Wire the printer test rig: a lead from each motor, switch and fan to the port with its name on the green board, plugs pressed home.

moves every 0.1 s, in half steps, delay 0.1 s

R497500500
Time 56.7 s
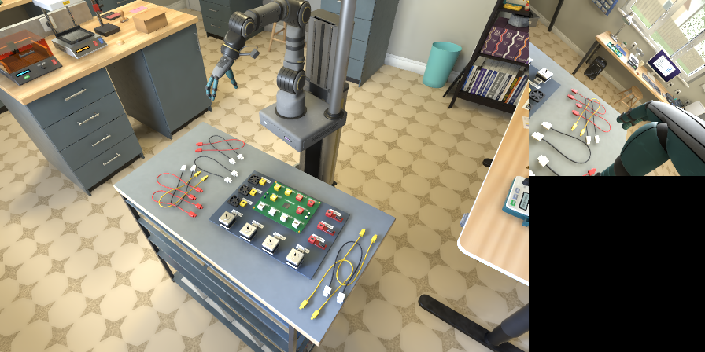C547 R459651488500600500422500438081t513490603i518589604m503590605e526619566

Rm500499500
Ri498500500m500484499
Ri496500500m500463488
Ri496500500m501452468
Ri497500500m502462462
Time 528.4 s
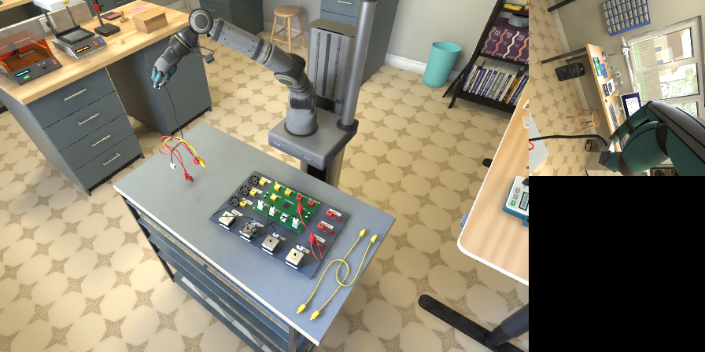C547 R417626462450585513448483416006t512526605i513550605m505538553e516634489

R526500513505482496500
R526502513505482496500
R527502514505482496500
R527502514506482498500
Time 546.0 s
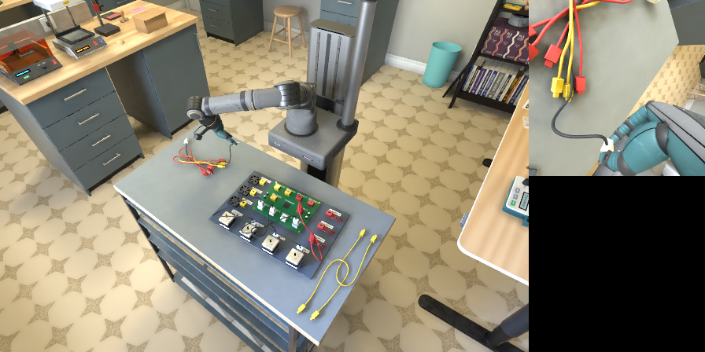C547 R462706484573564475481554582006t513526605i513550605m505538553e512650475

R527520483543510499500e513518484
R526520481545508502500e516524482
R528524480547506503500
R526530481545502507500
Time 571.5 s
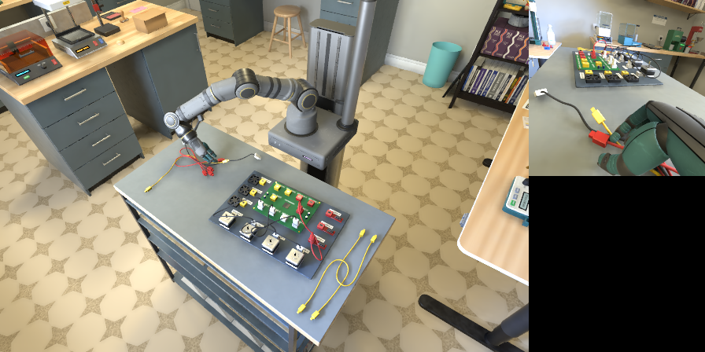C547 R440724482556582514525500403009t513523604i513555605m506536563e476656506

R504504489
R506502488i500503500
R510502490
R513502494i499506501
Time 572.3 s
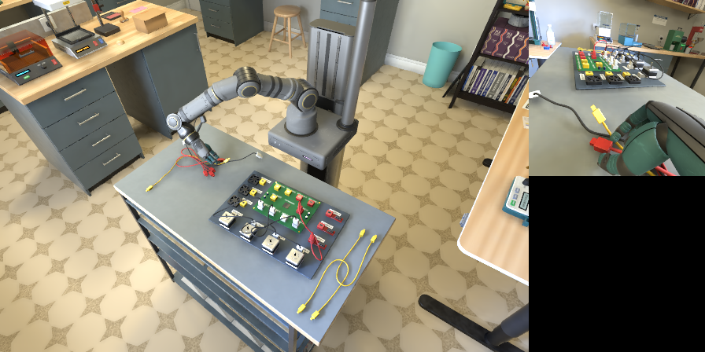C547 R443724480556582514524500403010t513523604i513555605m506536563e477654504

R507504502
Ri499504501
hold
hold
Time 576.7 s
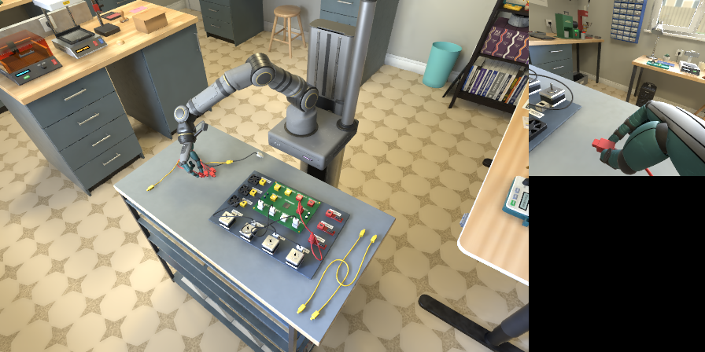C547 R430710447547582467441501419003t513529604i513551606m506538553e490640501

R450512461498546501500
R448524465500546500500
R446532469500546500500
R446538472501544502500
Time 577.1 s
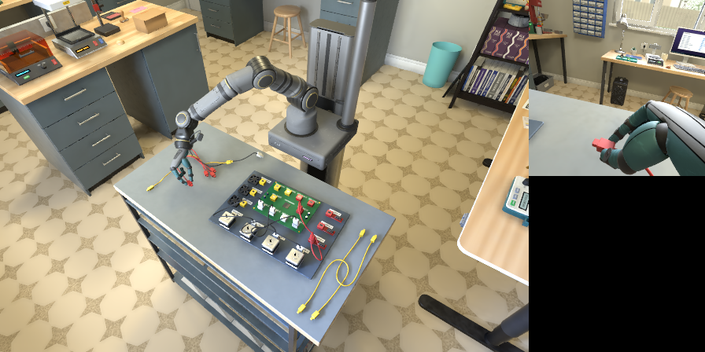C547 R420712440536582455421501438002t513529604i513551606m506538553e491641498

R453540477500538503500
R465540482500528503500
R476536489500518503500
R485536494500512500500t501511497i502488496
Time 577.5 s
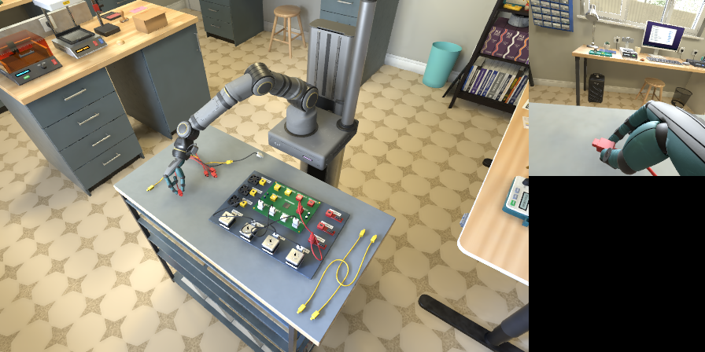C547 R412719436525582448410500457002t513529604i513551606m506538553e489645495

R490528498t500507498i501492497
R496520498500504500500t500506499i501493498e497512490
R497510500m500500501
hold
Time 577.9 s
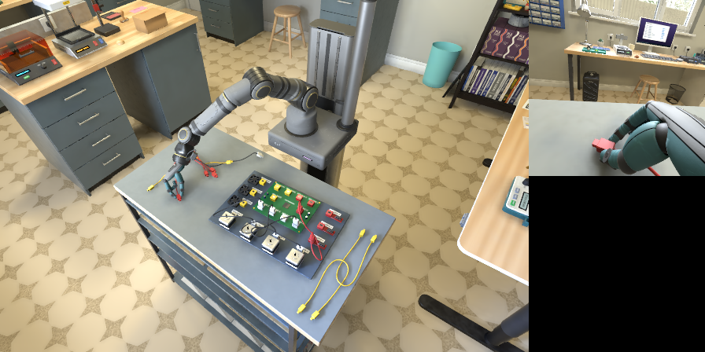C547 R411724435523582447408500461004t513528605i513551605m506538553e488649493

Rt501507498
Rt500508497i501492497
Rt500507498i501493498
Rt500506498i501494498
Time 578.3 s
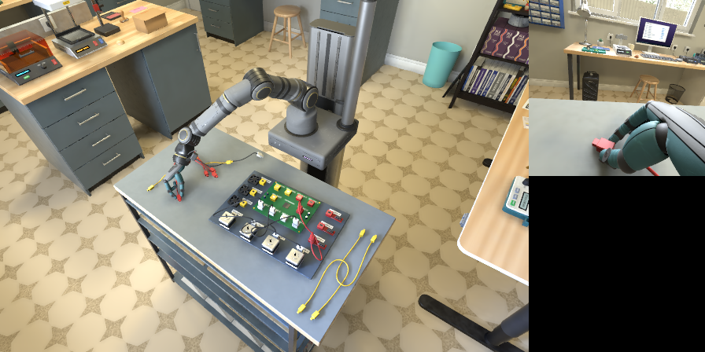C547 R411724435523582447408500461003t513528605i513551605m506538554e488649493

Rt500502500i500498500
Rt500499500i500501500
Ri500502500
Rt500498500i500502500
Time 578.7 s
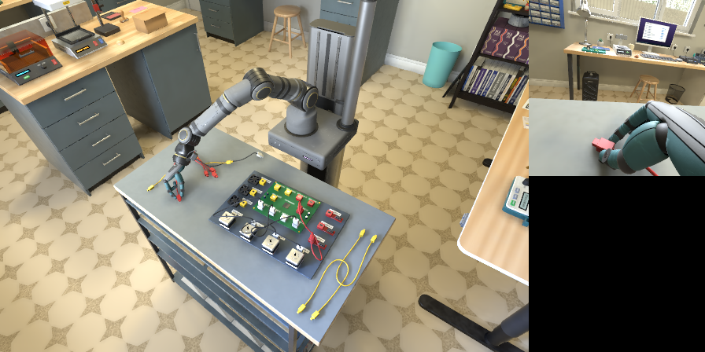C547 R410724435523582447408500461005t514527605i513552606m506538554e488649493

Rt500497500i500503500
Rt500493500i500506500m500500501
Rt499488500i500512500m500499504
Rt499488499i500512499m500500504
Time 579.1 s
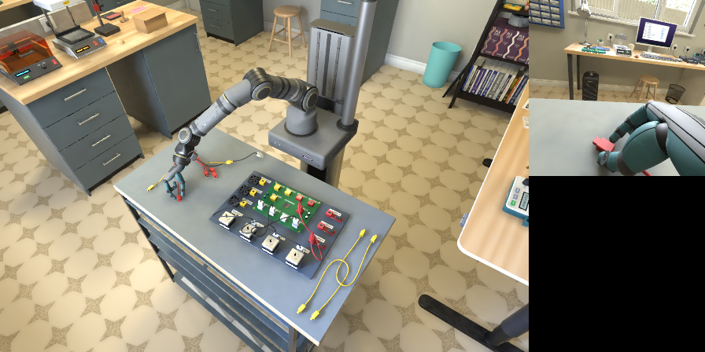C547 R410724435523582447408500461010t514523605i513555605m506538554e488649493

Rt498490499i499510499m499500505
Rt498493499i499504500m499500505
Ri500498500
Rt499498500i500496501
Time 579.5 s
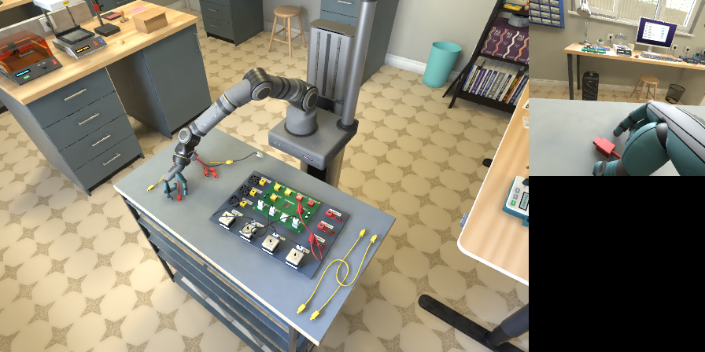C547 R410724435523582447408500461026t513513604i512566605m505537560e488649493

Rt500505500
Rt501511499i501494499m500500498
Rt501510500i501496499
Rt501509499i501494499m500500497
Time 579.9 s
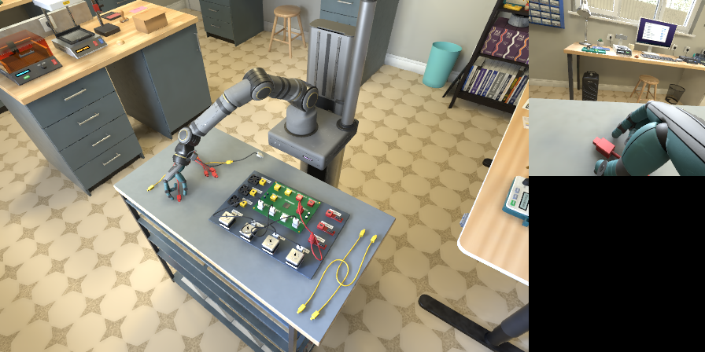C547 R410724435523582447408500461016t513519603i513560605m505537560e488649493

Rt500507499i500495499m500500497
Rt499495501i499502501m500500503
R498496501i499504501m500499503
R498490504
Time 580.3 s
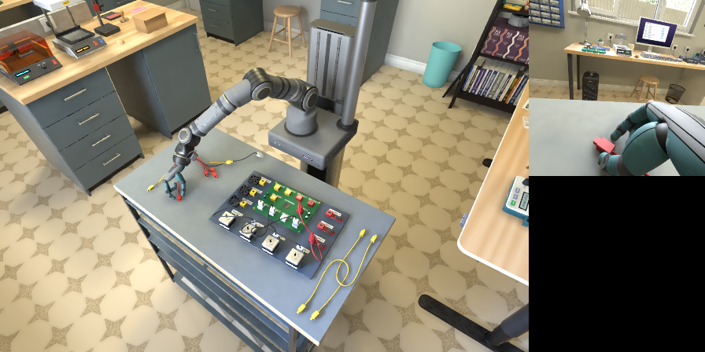C547 R410724435523582447408500461015t513520604i513560605m505536561e488649493

R495478509m500500502
R492466519t500499500
R487446531
R484434544
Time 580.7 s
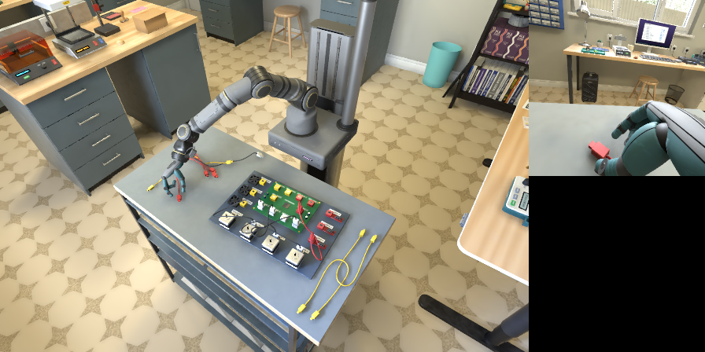C547 R409720437522582447408500461019t512517604i513562605m505536562e488647494

R491436559503494497500
R502452573505484493500
R520478585509474492500
R533500594514466491500
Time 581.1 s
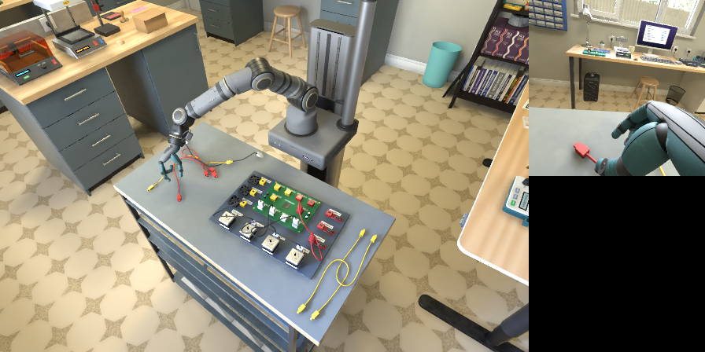C547 R409710450528583452411503454019t512517604i513562605m505536563e489642499

R543512597518462490500
R544516596522460492500
R542516592526460497500
R539518587527462501500e503494507
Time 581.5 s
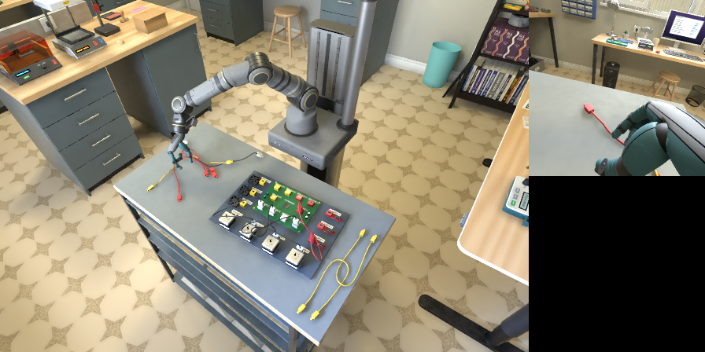C547 R416712466539586467422512438019t512517604i513562605m505536563e489640503

R539518579527462504500e507492502
R536518573525464505500
R529514559522470505500
R522512544517480505500
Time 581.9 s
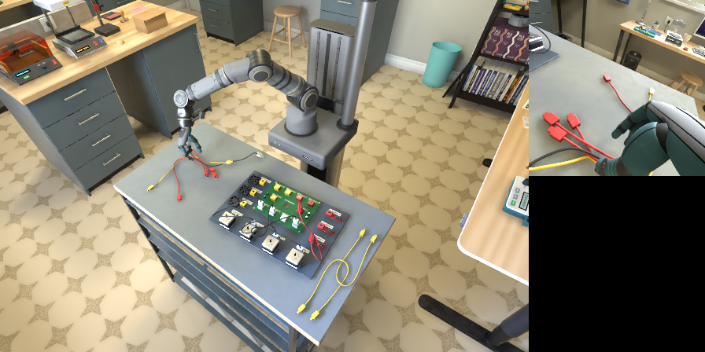C547 R423715480542590490437520425019t512517604i513562605m505536563e490638505

R513508523510488502500
hold
hold
hold
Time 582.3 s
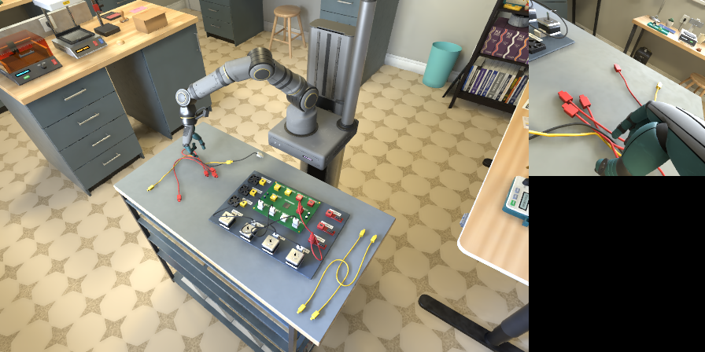C547 R425717485540591498442524422019t512517604i513562605m505536563e491637505

R509494495498496501500t500503500i500497500
R522490492494488502500t500502500
R543486483487478503500t501507499i501493499m500500499
R559490481484470503500t500503500i500496500m500501500
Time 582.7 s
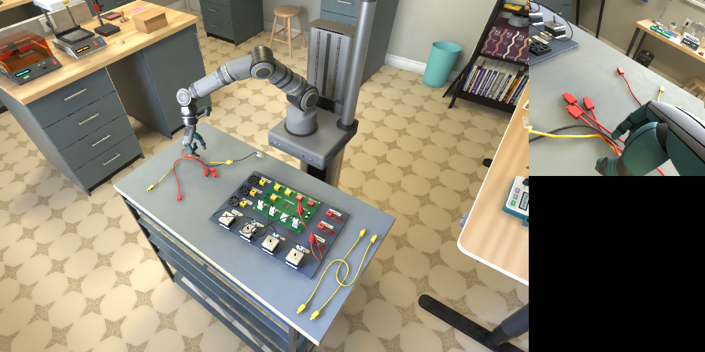C547 R427716484540592498445522419016t513519604i513560605m505536563e492636505

R568492476481464502500t500504499i500495499m500500499
R572496475480462501500t499499500i499500500m500500501
R572498475479460499500t500502500i500497500m501500500
R569500474477462498500t501507499i501493499m500500498
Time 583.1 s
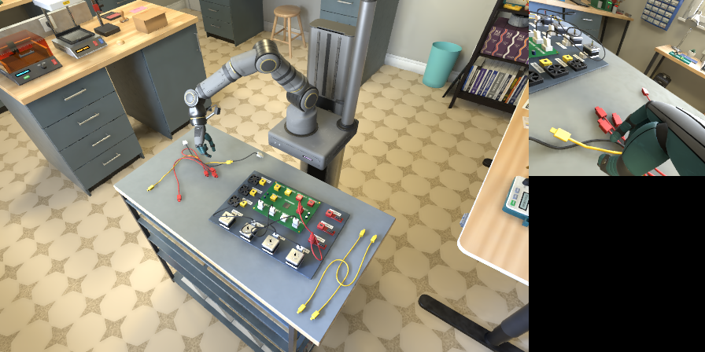C547 R439715480539592496464511407011t513522604i513556605m505536562e496632508

R562510478482466497500t500500501i500499500m500501500
R550520482485474497500i500503500m500500501
R535528489493484498500i499505501
R521528494496492498500t500498500
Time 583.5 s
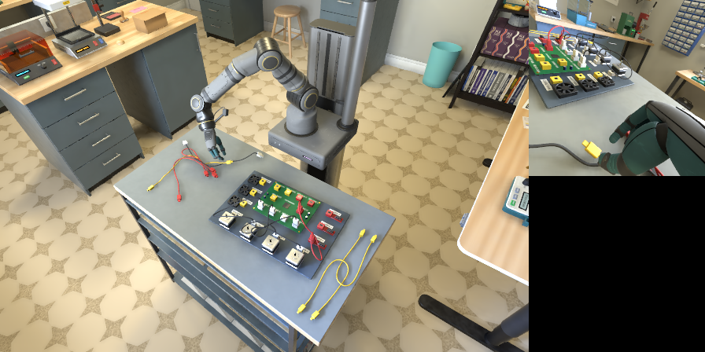C547 R450717476541591494483501402010t513523605i513555605m505537562e497631509

R507518497
hold
R500502500
hold
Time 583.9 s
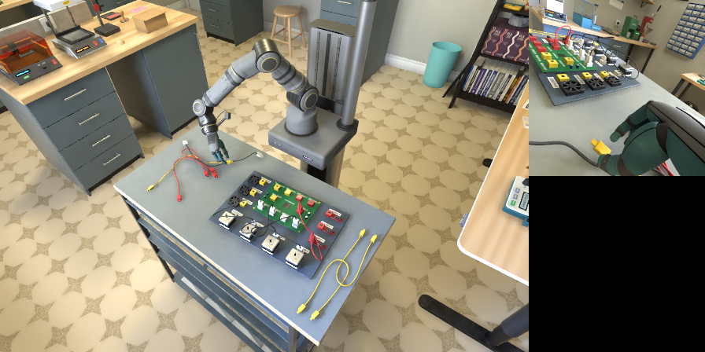C547 R452720476542591494485500401012t513522604i513556606m506536563e496632509

hold
R500504500
R500510500
R501518502
R503522500
R503520500
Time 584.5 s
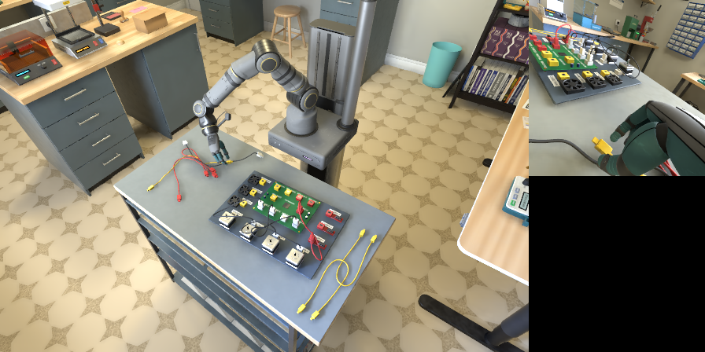C547 R452721476542591494485500401012t513522604i513556606m506536563e496632508

R503516500
R500510500
hold
R500504500
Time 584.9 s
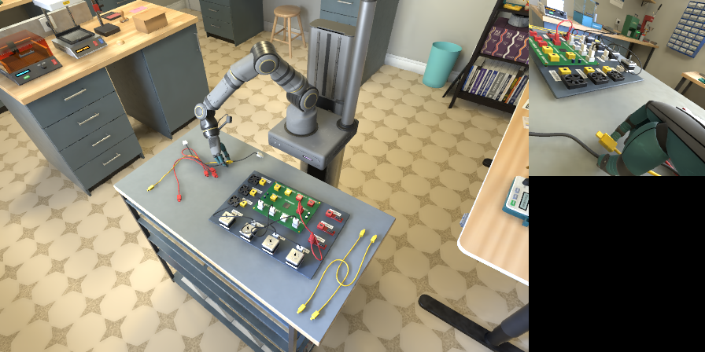C547 R453724476542591493485500401012t513522604i513556606m506536563e494633508

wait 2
Rt500505500i500495500
hold
Ri500494500
Rt500504500i501492499
Rt500504500i501492499
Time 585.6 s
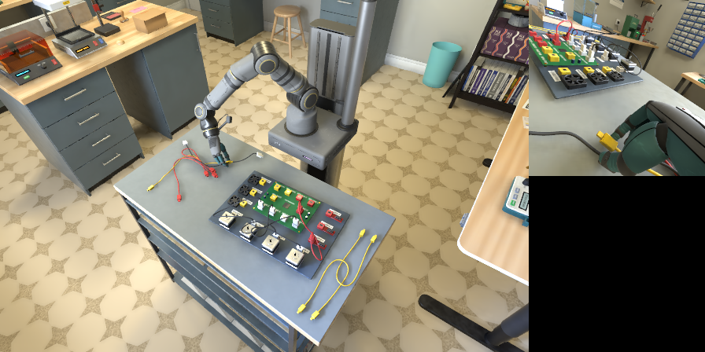C547 R453724476542591493485500401007t513526604i513555606m506536563e494633508

Ri501492499
Rt499500500i500496500
Rt500505499i501493498m500500499
Rt500511497i502488496m500500497
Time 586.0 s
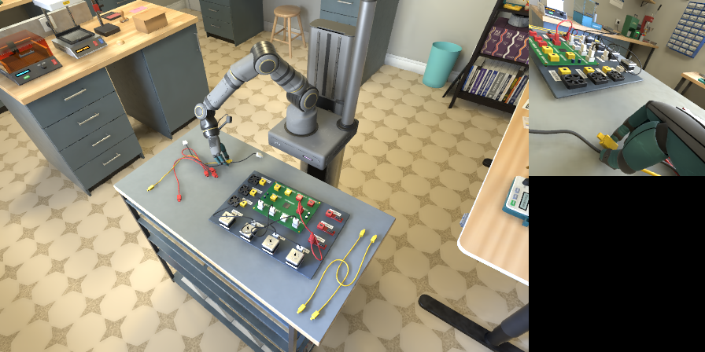C547 R453724476542591493485500401002t513528605i513549606m506536563e494633508

Rt501515495i503484494
Rm500500497
Rm500500497
R499498498t500508497i500493497
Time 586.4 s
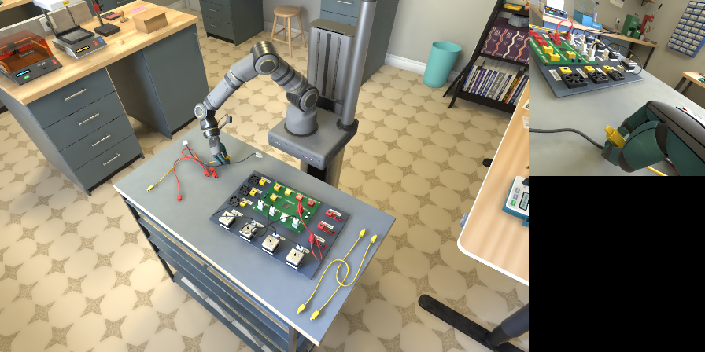C547 R453724476542591494485500401000t514534603i516541604m506537560e494633508

R499492498t501509497i500491496m500500497
R500482503
R499474511t500500502i499500501m500500505
R498470520t500501502
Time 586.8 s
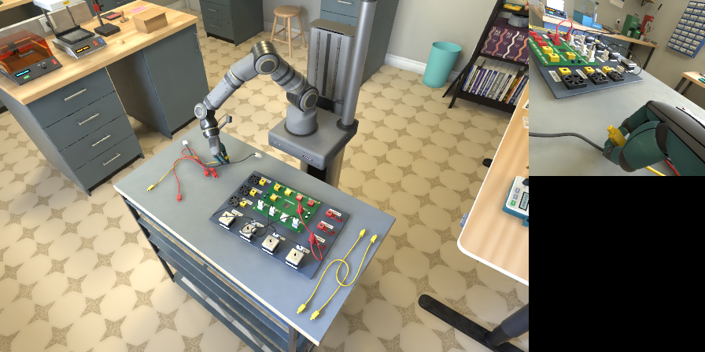C547 R453723476542591494485500401000t513534603i516542604m506537557e495633508

R496472527t500502501i499498500
R498480523t501503498i500496498
R499488514t501509496i501490496m500500498
Rt502513494i502486494
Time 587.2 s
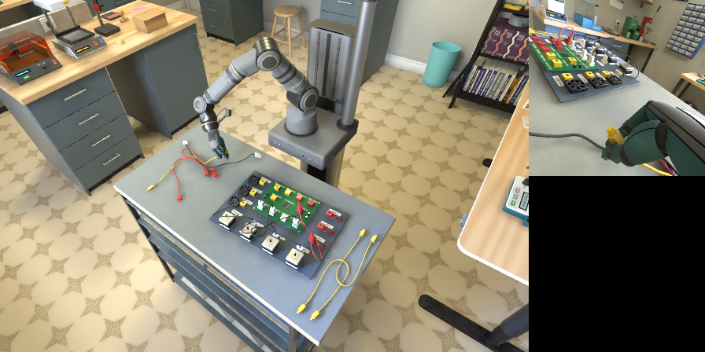C547 R452719480542591493485500401000t512533605i514544606m506536562e497631510

Rt501508497i501493497m500500497
Rt501508497i501492497m500500497
hold
R500502503500498500500m500500497
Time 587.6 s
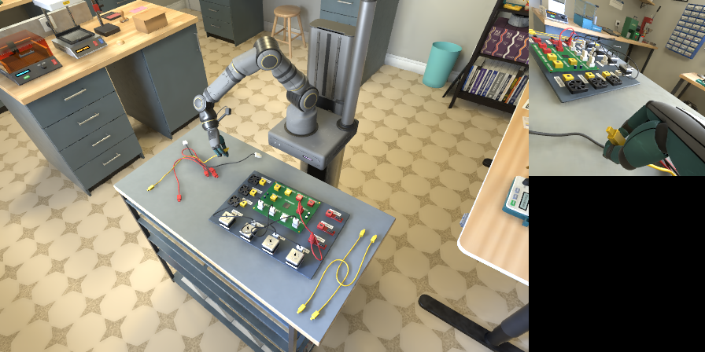C547 R452718480542591494485500401000t512534604i514542605m506537559e497631511

R499502508500494500500e497506493
R498504520500486500500m500500497
R498506530500476500500
R496508539500470500500t501504499i501495498m500500498
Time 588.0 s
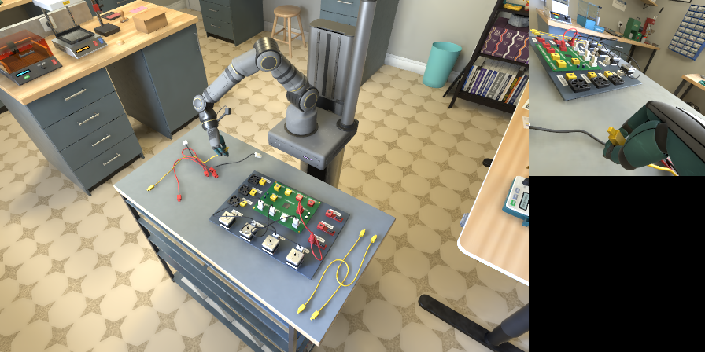C547 R452719483542591496490500401000t512534604i514542605m506537555e495632510

R494510541500466500500m500501499
R493512539502466499500
R489512534502468499500t501505498
R485514533500470500500m500500501
